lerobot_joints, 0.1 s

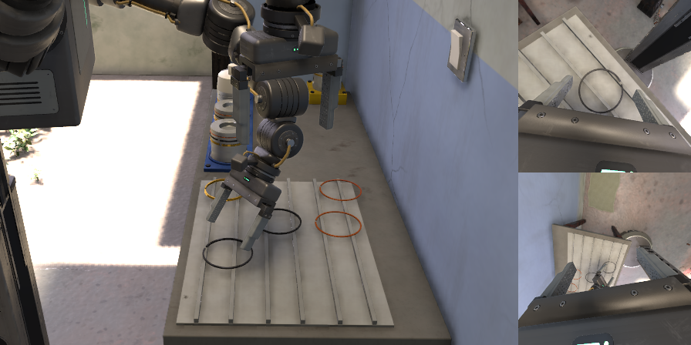R joints 149 52 -136 120 -78 30 -138, 416 -405 408, 0 0 -100, -97 -26 0, 110. L joints 75 -14 -111 61 -59 29 -165, 378 -128 67, -52 -25 -82, -45 89 1, 110. Torso joints 829. Base. Camera 257 -1056 700, 17 86 -47, 98 -18 2
{"right_j1.pos": 149.1, "right_j2.pos": 51.9, "right_j3.pos": -136.2, "right_j4.pos": 120.4, "right_j5.pos": -77.7, "right_j6.pos": 30.2, "right_j7.pos": -137.7, "right_grip.pos": 100, "left_j1.pos": 74.9, "left_j2.pos": -13.6, "left_j3.pos": -111.0, "left_j4.pos": 61.0, "left_j5.pos": -59.5, "left_j6.pos": 29.5, "left_j7.pos": -164.7, "left_grip.pos": 100, "t1.pos": 828.9, "forward.pos": 0.0, "left.pos": 0.0, "turn_left.pos": 0.0}

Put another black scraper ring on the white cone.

{"right_j1.pos": 148.9, "right_j2.pos": 52.0, "right_j3.pos": -136.3, "right_j4.pos": 120.5, "right_j5.pos": -77.6, "right_j6.pos": 30.0, "right_j7.pos": -137.6, "right_grip.pos": 100, "left_j1.pos": 74.4, "left_j2.pos": -14.1, "left_j3.pos": -112.7, "left_j4.pos": 60.0, "left_j5.pos": -57.6, "left_j6.pos": 30.0, "left_j7.pos": -164.5, "left_grip.pos": 100, "t1.pos": 830.6, "forward.pos": 0.0, "left.pos": 0.0, "turn_left.pos": 0.0}
